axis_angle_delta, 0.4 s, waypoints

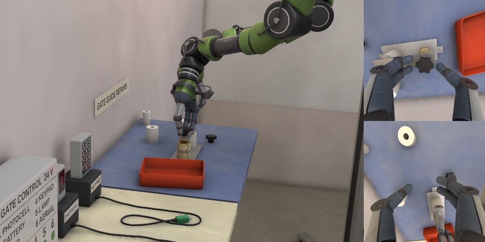R 494 -173 115, 0 0 -100, -100 7 0, 48, tips 0 -33 146, 12 32 147, -12 32 146. L 465 59 105, -1 -1 -100, 23 97 -1, 46, tips 0 32 145, 12 -31 147, -12 -31 146. Base. Camera 161 1812 633, 17 -95 -27, -98 -19 4

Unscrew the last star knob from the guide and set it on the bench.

right position: 0.0 0.0 0.0; gripper: 4.8; thumb: 0.0 0.0 0.0; index: 0.0 0.0 0.0; middle: 0.0 0.0 0.0
left position: 0.0 0.1 0.0; rotation: 0.00 -0.01 -1.00 54.4; gripper: 4.6; thumb: 0.0 0.0 0.0; index: 0.0 0.1 0.0; middle: 0.0 0.0 0.0
base: 0.0 0.0 0.0
